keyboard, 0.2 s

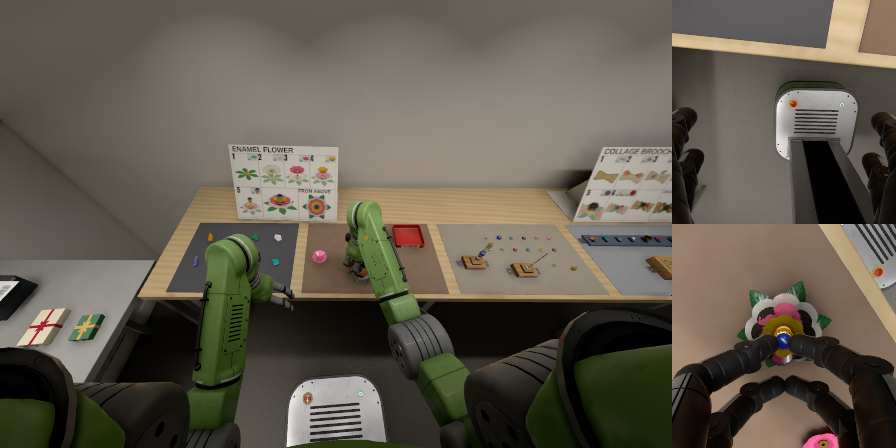R 75 692 382, 0 100 0, -63 0 -78, 6, tips 19 -11 146, 18 11 144, -18 7 144, -18 -7 144. L -201 631 224, 0 100 0, 100 0 6, 126, tips 18 74 147, 18 -74 147, -18 -74 147, -18 74 147. Base. Camera 734, 0 78 63, 100 0 0

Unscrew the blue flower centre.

R> a3 s7 q25 x6
